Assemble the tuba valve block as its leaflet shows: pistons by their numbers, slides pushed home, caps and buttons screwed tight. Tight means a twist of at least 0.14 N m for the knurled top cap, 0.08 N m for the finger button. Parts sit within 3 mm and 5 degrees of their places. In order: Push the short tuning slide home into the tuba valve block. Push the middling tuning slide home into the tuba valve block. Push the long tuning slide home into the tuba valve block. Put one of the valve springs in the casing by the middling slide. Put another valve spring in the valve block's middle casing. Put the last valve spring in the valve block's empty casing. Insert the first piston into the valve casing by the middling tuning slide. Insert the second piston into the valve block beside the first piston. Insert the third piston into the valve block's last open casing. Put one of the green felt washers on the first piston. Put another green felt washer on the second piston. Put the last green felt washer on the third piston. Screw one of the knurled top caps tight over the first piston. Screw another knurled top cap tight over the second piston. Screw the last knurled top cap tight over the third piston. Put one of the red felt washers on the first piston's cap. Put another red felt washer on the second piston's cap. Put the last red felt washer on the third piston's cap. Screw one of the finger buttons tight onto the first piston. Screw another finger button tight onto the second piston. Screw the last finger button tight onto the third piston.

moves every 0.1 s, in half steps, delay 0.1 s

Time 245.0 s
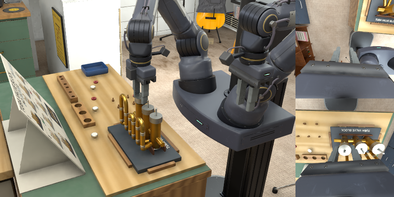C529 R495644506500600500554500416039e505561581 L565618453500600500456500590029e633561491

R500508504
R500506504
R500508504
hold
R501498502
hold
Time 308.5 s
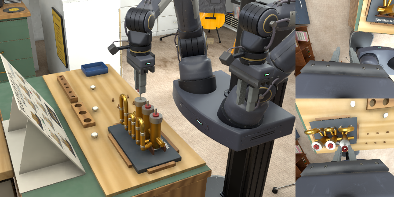C529 R495635507500600500456500590020e529554574 L565618452500600500456500590029e633561491

R501504502
R501504502
R502504504
R500504504
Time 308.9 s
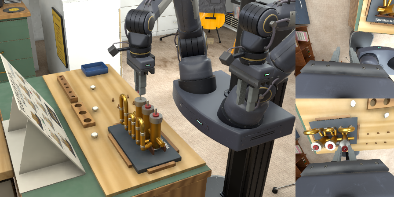C529 R495637507500600500456500590020e529554573 L565618452500600500456500590029e633561491

R500502504
R501504502
R501506502
R502508504
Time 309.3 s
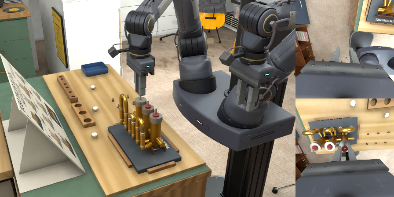C529 R495638507500600500456500590020e529555573 L565618453500600500456500590029e633561491

R502508504
R502508504
R501508502
R501508502
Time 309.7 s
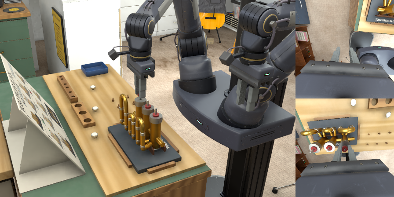C529 R495640507500600500456500590020e528555572 L565618452500600500456500590029e633561491

R502508504
R500508504
R500506504
R501506502
